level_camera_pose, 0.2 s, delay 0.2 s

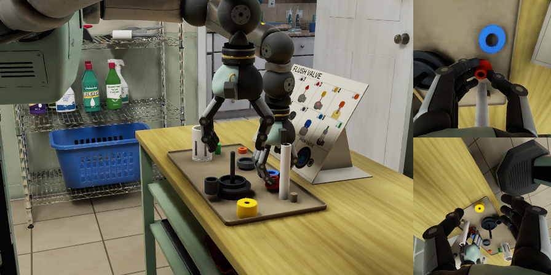R 55 262 845, -1 100 2, -99 -1 15, 70, tips 0 -45 145, 23 43 146, 0 43 146, -23 43 146. L 167 428 1088, 0 100 0, 98 0 18, 17, tips 0 16 144, 23 -13 145, 0 -19 147, -23 -13 145. Base. Camera 469, 0 29 96, 100 1 0
R514566461499600502401499515070t500500500i500500500m500500500r500500500 L542607522500600500598500518017t500500500i500500500m500500500r500500500 B500500500

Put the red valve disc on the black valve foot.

R514565461499600502401499515071 L535589520501600499598499478003t500496499m500508498
